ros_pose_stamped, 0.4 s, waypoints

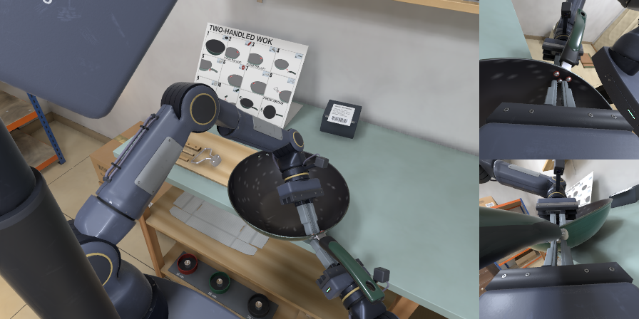R 424 -128 55, 54 84 7, 81 -50 -29, 7. L 446 -101 69, -57 -62 -54, -82 45 35, 9. Base. Camera -70 -199 746, 64 38 -67, 51 -86 0
right_pose: {position: {x: 0.4239, y: -0.1277, z: 0.0554}, orientation: {x: -0.641, y: -0.233, z: -0.583, w: 0.441}}
right_gripper: {position: 0.0071}
left_pose: {position: {x: 0.4456, y: -0.1009, z: 0.0691}, orientation: {x: 0.514, y: -0.709, z: 0.095, w: 0.473}}
left_gripper: {position: 0.0085}
base: {forward: 0.0000, left: 0.0000, turn_left: 0.000}

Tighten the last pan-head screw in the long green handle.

right_pose: {position: {x: 0.4263, y: -0.1254, z: 0.0566}, orientation: {x: -0.642, y: -0.233, z: -0.582, w: 0.441}}
right_gripper: {position: 0.0045}
left_pose: {position: {x: 0.4420, y: -0.1051, z: 0.0673}, orientation: {x: 0.514, y: -0.710, z: 0.096, w: 0.472}}
left_gripper: {position: 0.0092}
base: {forward: 0.0000, left: 0.0001, turn_left: 0.000}
